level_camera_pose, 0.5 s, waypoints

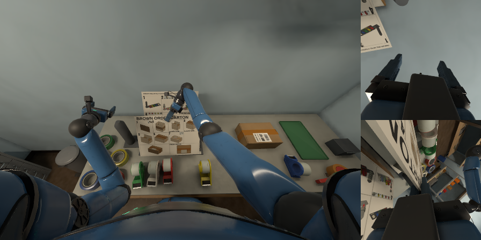R -84 603 477, -55 69 -46, 3 -54 -84, 7. L -422 477 462, -17 40 90, -93 -35 -2, 94. Base. Head 0 52. Camera 904, 0 79 61, 100 0 0
R479651369445569454503446416007 L395619366483540590407465498094 B500500500 E500500

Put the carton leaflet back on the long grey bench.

R479620381442569457498446416000 L395619365
